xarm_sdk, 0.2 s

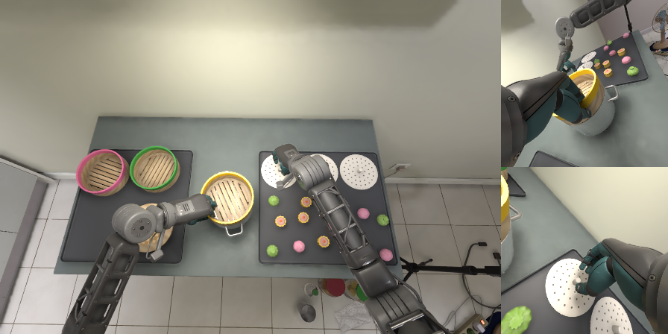R 516 -105 56, 0 0 -100, 94 34 0, 29, tips 15 24 124, 24 68 125, 6 69 126, -10 40 66. L 337 124 113, 6 -17 -98, -46 87 -18, 0, tips 16 -38 124, 21 -53 126, 4 -50 124, -12 -50 122. Base. Head 0 69. Camera 216 0 818, 36 0 -93, 0 -100 0
right.set_servo_cartesian([515.7, -105.0, 56.4, 179.8, 0.1, 109.7])
right.set_gripper_position(258)
right.move_thumb(15.1, 24.5, 124.4)
right.move_index(23.8, 68.4, 125.1)
right.move_middle(6.1, 68.8, 125.6)
right.move_ring(-9.7, 39.9, 66.1)
left.set_servo_cartesian([337.4, 124.0, 112.8, -169.7, -1.7, -152.3])
left.set_gripper_position(0)
left.move_thumb(15.6, -38.0, 124.0)
left.move_index(21.2, -53.1, 126.3)
left.move_middle(4.4, -50.2, 123.9)
left.move_ring(-12.2, -50.3, 121.7)
base.move(0.0, 0.0, 0.0)
head.move(0.0, 68.8)

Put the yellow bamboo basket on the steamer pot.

right.set_servo_cartesian([515.7, -105.0, 56.8, 179.7, 0.1, 109.7])
right.move_thumb(15.2, 24.4, 123.7)
right.move_index(23.8, 68.6, 125.2)
right.move_middle(6.9, 68.6, 124.9)
right.move_ring(-9.7, 39.9, 65.5)
left.set_servo_cartesian([337.5, 124.7, 109.7, -168.8, -1.4, -152.4])
left.move_thumb(14.9, -74.1, 105.0)
left.move_index(18.3, -27.0, 113.2)
left.move_middle(4.5, -44.8, 120.8)
left.move_ring(-11.4, -42.9, 117.8)
